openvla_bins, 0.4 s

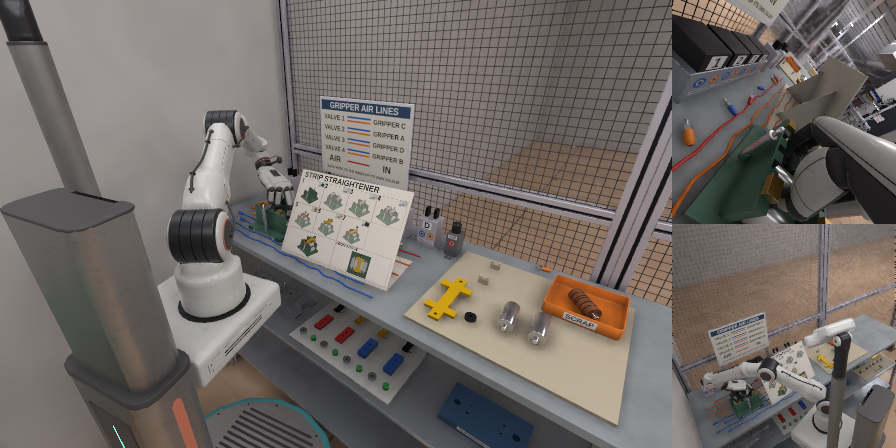R -222 -39 1371, -5 96 26, 75 21 -62, 35, tips 21 41 176, 34 97 178, 9 98 178, -14 61 79, -31 60 72. Base. Camera 640, -2 -89 -45

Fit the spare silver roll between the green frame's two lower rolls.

127 87 108 128 128 128 109 128 120 129 128 132 129 128 129 128 128 125 136 128 126 135 128 128 128
